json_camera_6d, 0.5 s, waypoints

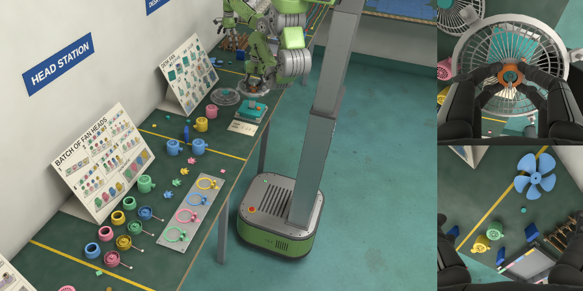R 51 -617 2323, -3 77 64, -37 -60 71, 126, tips 18 -97 130, 18 97 132, -18 97 132, -18 -97 132. L 176 -290 1982, -3 77 64, 99 9 -5, 20, tips 20 17 146, 18 -18 146, -18 -17 146, -18 17 146. Base. Camera 1197, 3 -77 -64
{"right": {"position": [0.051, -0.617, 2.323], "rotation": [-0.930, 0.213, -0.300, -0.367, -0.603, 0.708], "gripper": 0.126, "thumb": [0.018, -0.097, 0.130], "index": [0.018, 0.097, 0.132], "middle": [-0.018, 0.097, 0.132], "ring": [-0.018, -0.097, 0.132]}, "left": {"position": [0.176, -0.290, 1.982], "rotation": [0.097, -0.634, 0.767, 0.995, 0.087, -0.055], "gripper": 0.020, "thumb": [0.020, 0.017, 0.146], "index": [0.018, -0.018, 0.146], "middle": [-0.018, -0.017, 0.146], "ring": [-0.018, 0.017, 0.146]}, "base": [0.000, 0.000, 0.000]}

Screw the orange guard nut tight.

{"right": {"position": [0.051, -0.617, 2.323], "rotation": [-0.930, 0.213, -0.300, -0.367, -0.604, 0.708], "gripper": 0.126, "thumb": [0.018, -0.097, 0.130], "index": [0.018, 0.098, 0.132], "middle": [-0.018, 0.098, 0.132], "ring": [-0.018, -0.098, 0.132]}, "left": {"position": [0.176, -0.291, 1.981], "rotation": [0.098, -0.633, 0.768, 0.995, 0.087, -0.055], "gripper": 0.030, "thumb": [0.019, 0.025, 0.146], "index": [0.018, -0.025, 0.146], "middle": [-0.018, -0.024, 0.146], "ring": [-0.018, 0.024, 0.145]}, "base": [0.000, 0.000, 0.000]}
